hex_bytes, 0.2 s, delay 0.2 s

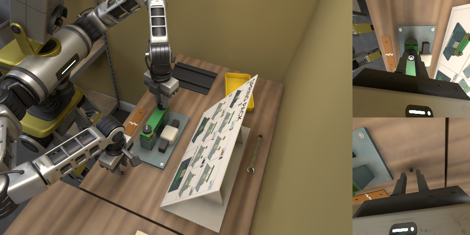R -162 780 421, 0 100 0, -44 0 -90, 26. L -35 698 636, 0 100 0, 80 0 -60, 21. Base. Camera 823, 2 78 63, 100 -2 0

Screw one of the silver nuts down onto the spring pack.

800800800800800800C2C8008008007FC7FF8B9FFF800800800
